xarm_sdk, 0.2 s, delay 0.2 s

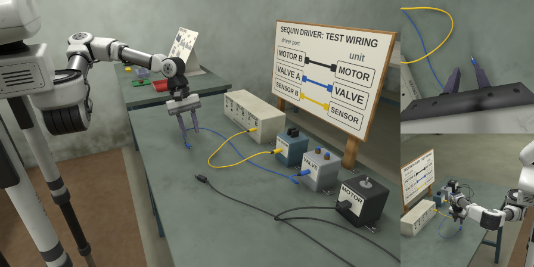R 598 3 60, 6 -32 -95, -98 16 -12, 34. Base. Camera 312 -751 484, 35 81 -48, 90 -42 -6
arm.set_servo_cartesian([598.2, 3.5, 60.3, -172.7, -17.5, -101.5])
arm.set_gripper_position(263)
base.move(0.0, 0.0, 0.0)

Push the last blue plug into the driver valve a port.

arm.set_servo_cartesian([586.4, 9.4, 39.6, -179.9, -19.8, -81.9])
base.move(0.1, 0.0, 0.0)
